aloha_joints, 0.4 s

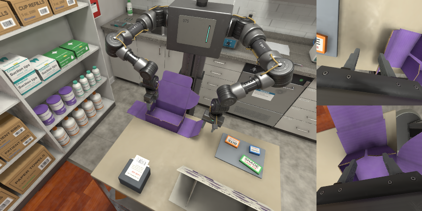R joints 84 23 -112 108 -68 -12 90, 437 -164 84, -2 0 -100, -99 11 2, 67. L joints 85 30 -117 99 -57 -6 -30, 487 221 70, -1 -8 -100, -11 -99 8, 49. Torso joints 905. Base. Camera 1163 141 895, -65 -23 -72, -34 94 1
[1.489, 0.530, -2.046, 1.724, -1.000, -0.103, -0.516, 0.44, 1.459, 0.395, -1.958, 1.880, -1.191, -0.205, 1.573, 0.61, 0.905, 0.000, 0.000, 0.000]

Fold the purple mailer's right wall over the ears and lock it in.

[1.453, 0.551, -2.076, 1.665, -0.980, -0.127, -0.590, 0.45, 1.438, 0.399, -1.967, 1.864, -1.172, -0.222, 1.548, 0.64, 0.904, 0.000, 0.000, 0.000]
